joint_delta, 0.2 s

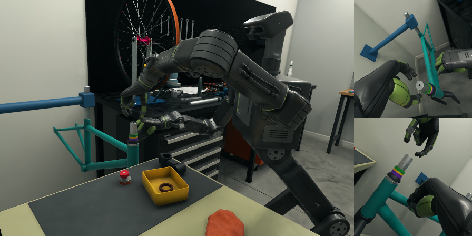R joints 13 31 -28 117 -164 29 -160, 526 -93 18, 63 36 -69, 61 33 72, 0, tips 14 41 124, 21 51 126, 4 50 125, -12 51 122, -28 53 109. L joints 121 23 -113 97 90 -48 46, 519 -1 154, 1 0 -100, -85 53 -1, 44, tips 15 -17 125, 24 -76 125, 6 -77 125, -10 -41 65, -21 -39 59. Torso joints 348. Base. Camera 414 896 414, -6 -96 -28, -100 4 6

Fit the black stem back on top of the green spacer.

R501500500501501502500500t500502499i499497499m500499500r500500500l500501500 L542513478554474474623501t500500500i500499500m500499500r500501501l500500500 T499 B500500500
